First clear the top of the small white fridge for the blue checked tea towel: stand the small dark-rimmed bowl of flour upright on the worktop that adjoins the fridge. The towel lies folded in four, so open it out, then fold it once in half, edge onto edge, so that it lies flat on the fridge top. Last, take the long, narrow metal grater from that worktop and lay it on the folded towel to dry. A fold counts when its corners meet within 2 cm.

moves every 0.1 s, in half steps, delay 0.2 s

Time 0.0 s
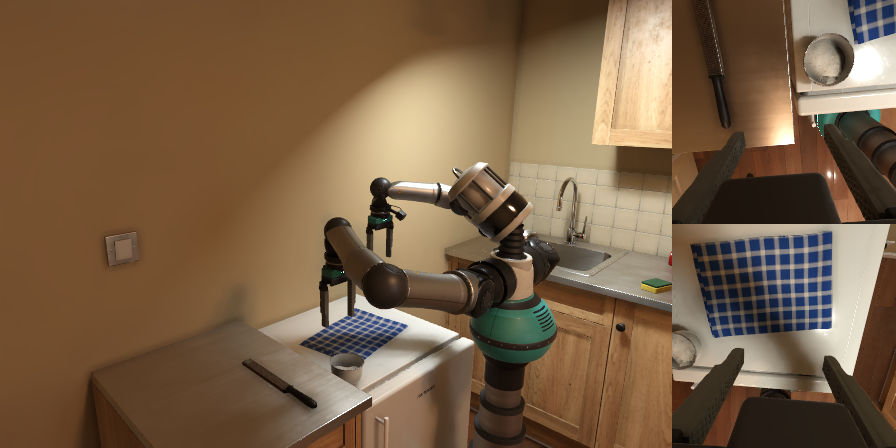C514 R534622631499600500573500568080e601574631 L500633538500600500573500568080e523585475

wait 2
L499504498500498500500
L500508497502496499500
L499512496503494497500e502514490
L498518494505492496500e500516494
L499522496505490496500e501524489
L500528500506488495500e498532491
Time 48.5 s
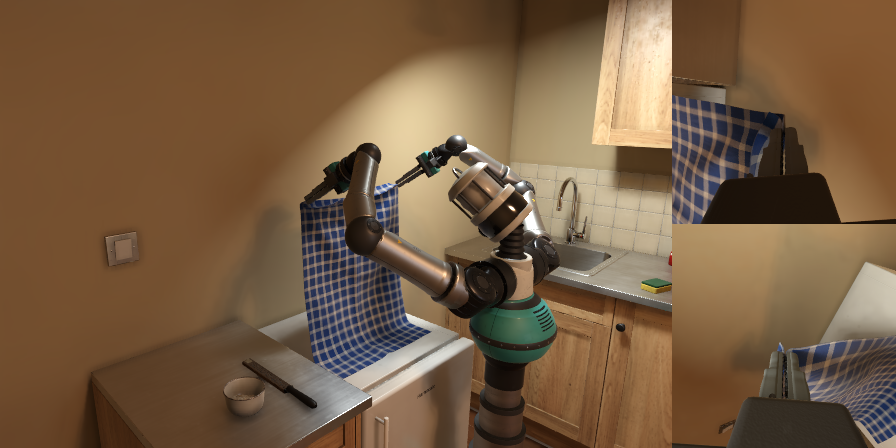C514 R551567667426558535553581475002e651569643 L477567596430557543451418529002e515569512

R448588553 L444588557
R444588557 L444586560500502500500e488528537
R442588561500502500500 L442586564e490528543
R439588564 L439584564500502500500e491534550
R438586565 L438586565e495536558
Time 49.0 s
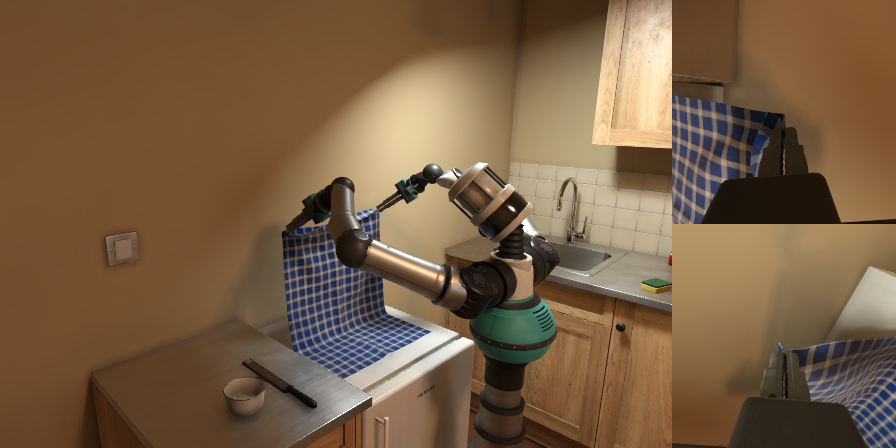C514 R536592682427559535553581475002e643579648 L462592612432559544451419532002e509579520

R441586563 L439584564501502502500e499536562
R444582560 L445580562
R450576552 L451574553500502503500
R457572545 L456568547500502503500
R468560533 L467558535501502502500
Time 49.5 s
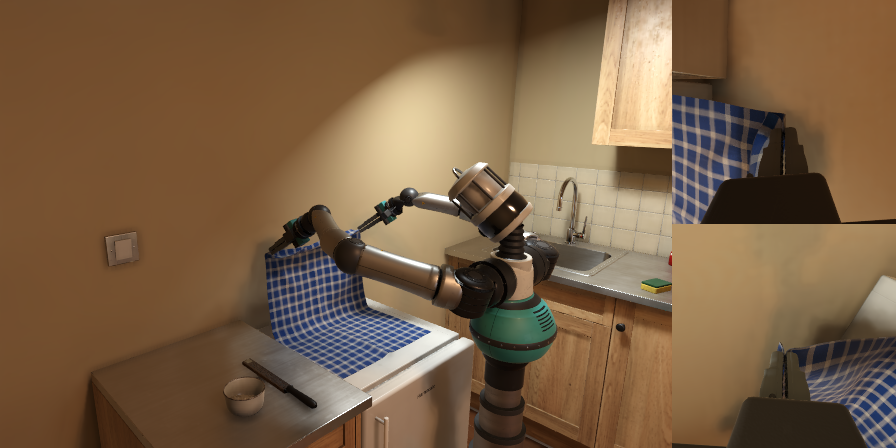C514 R520615699428559535553581474002e625590650 L446615630433559545451419532002e508589536

R479552521 L482550521
R495540504500502500500 L498540504
R515534487499500498500 L514532485497500497500
R533526468498500494500 L531528465496500493500e483496454
R549522452495500491500 L546526449495498491500e482490434
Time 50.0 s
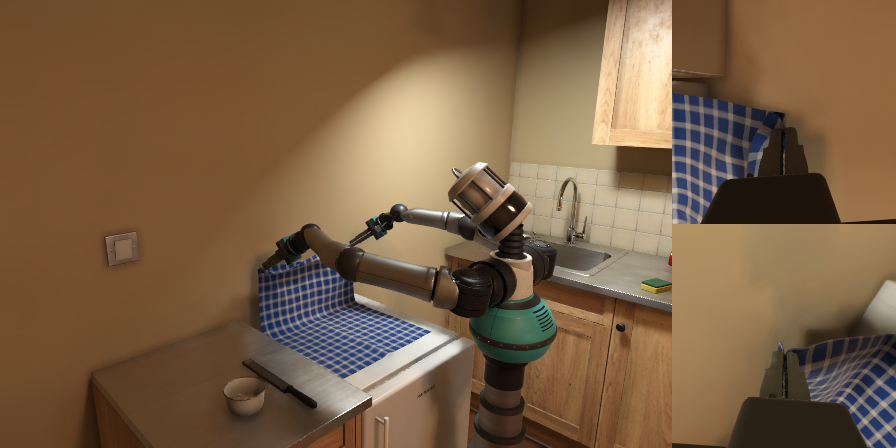C514 R514630705428559536553581474002e614599647 L441630636433559546452419533002e510597546

R558520439494498490500 L557524437494496490500e484490427
R564524433494498490500 L563526432494496487500
R564524433494500487500 L562526435494498487500
R561526436492500485500 L558530436491500487500
R555532441490502485500e541490501 L553534443488500486500
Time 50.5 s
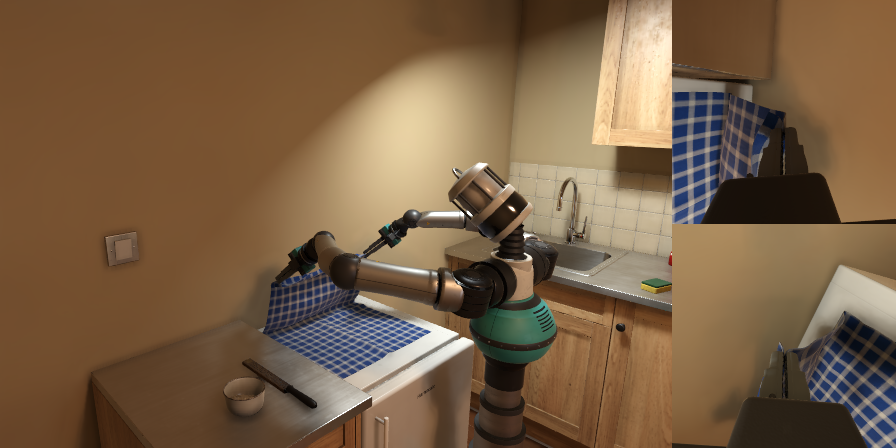C514 R528637690432566533560575471002e632597652 L455636621437566542445425536002e505596530

R550538448488504484500e528488499 L550538448486502483500
R550544448484508479500 L550542448483504480500
R549546447479510476500 L549546447480506477500
R549548447476512473500 L550550448478508474500e501498480
R549552449475514471500 L549552452473510473500
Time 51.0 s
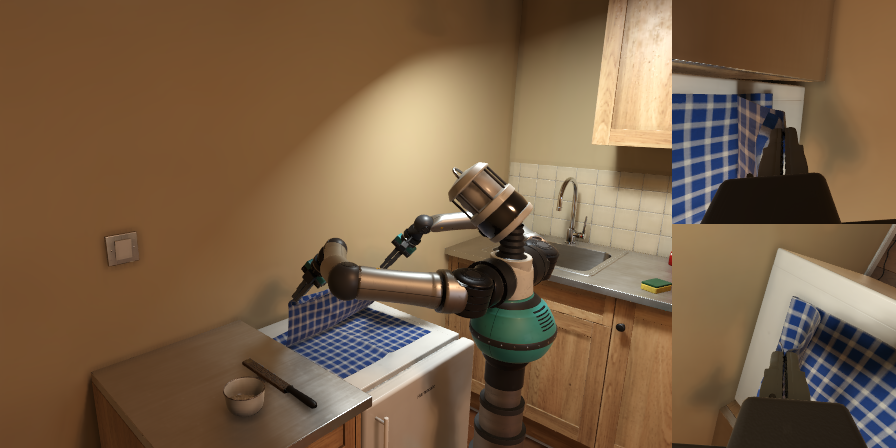C514 R541645677443577528568563463002e642594653 L467645607447577535437436544002e505598517

R544552453475516471500 L546552455473510473500
R540550457478516472500 L540552457476508473500
R534548463481514472500 L534548463479508473500
R528546468482512473500 L529546469480508475500
R523544475483512475500 L524544476482508476500
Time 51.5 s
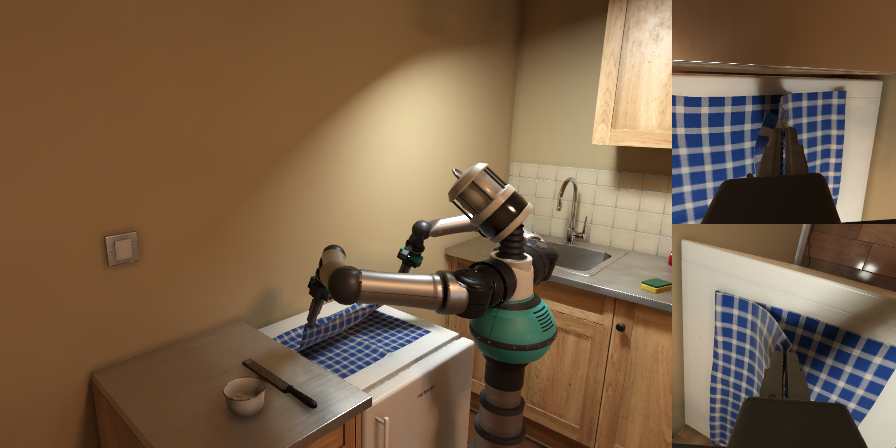C514 R555660662471595515574532441002e640595652 L480660592472594518429467562002e505599514

R521544479486512475500 L521544479483510478500
R518542481486514475500 L517542483485510476500
R515538484487514476500 L514538485486510478500
R508526491491508484500 L508524493492506485500
R502512496496504493500 L502512496496502493500
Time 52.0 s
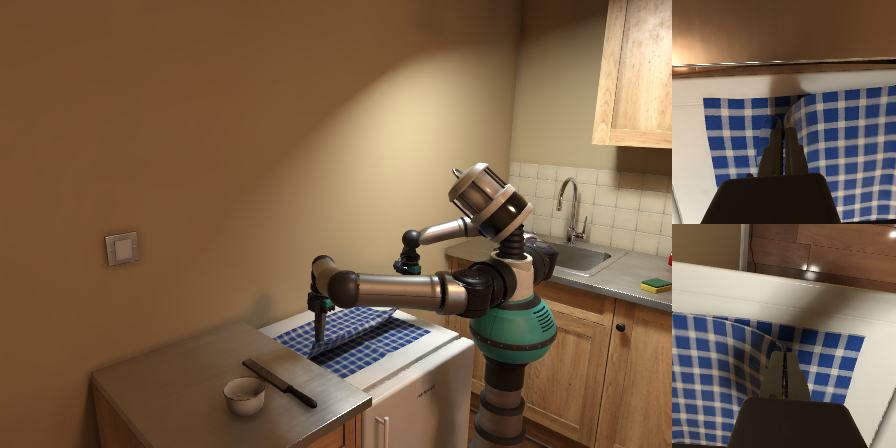C514 R560671657493600504571508430002e631598652 L486671587493600505430492571002e504603517

R502502499
hold
hold
hold
hold
hold
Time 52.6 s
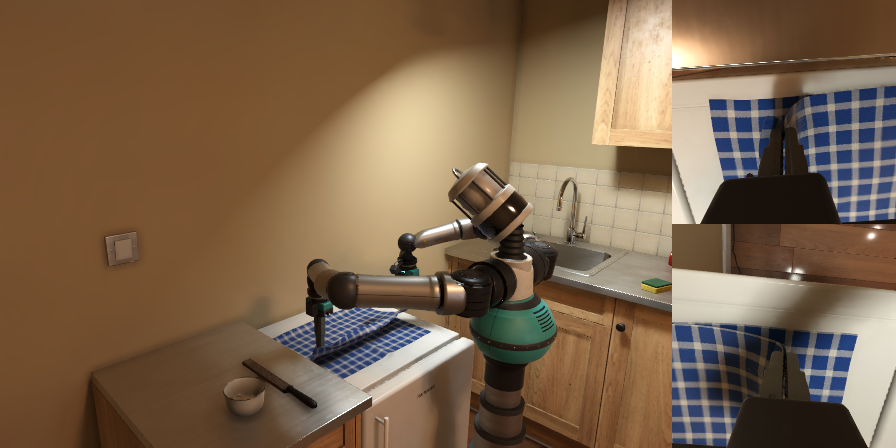C514 R561674655500600500568500427002e627599651 L487675586500600501431500573002e504604519

hold
R512512487e507498502 L519510476489502491500
R523526475e517502504 L534520451479502482500
R526530472e520504504 L536526447477500480500
R523528475 L528526457481500482500
R521524479 L521528469488500486500
R518522481 L513530481492500494500
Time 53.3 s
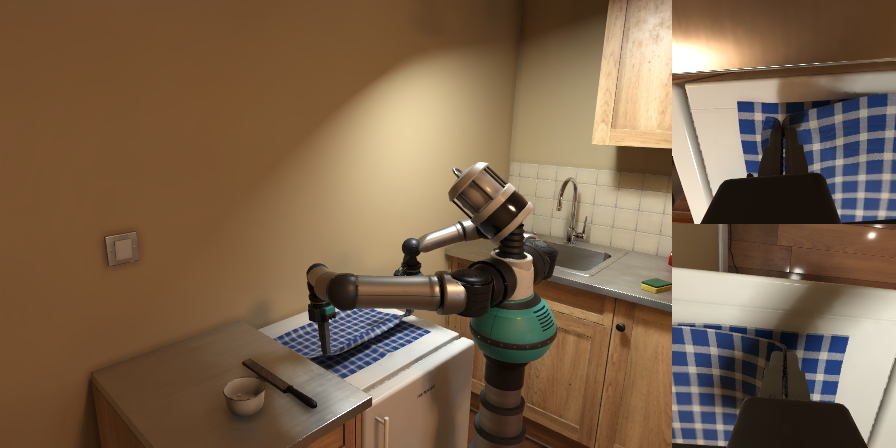C514 R565679651500600500568500427002e630600652 L492678578510599489433515572002e504605519

R514522485 L505530490497500500500
R509522489 L500530500503500503500
R508518493 L495526504509500508500
R505514496 L492522507512500511500
R503512497 L492516507515500514500
